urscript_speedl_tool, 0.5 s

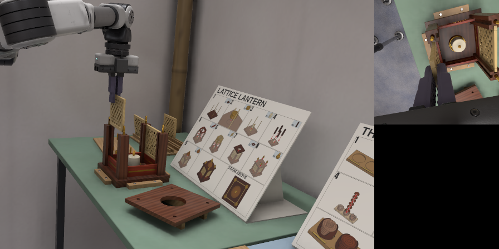R -185 194 1138, 0 100 0, 87 0 49, 5. Base. Camera 420, 2 22 98, 100 -9 0

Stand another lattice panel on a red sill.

speedl(in_tool([0.001, 0.001, 0.039, 0.00, 0.00, 0.00]), a=5)
rq_move(255)
set_base([0.000, 0.000, 0.000])
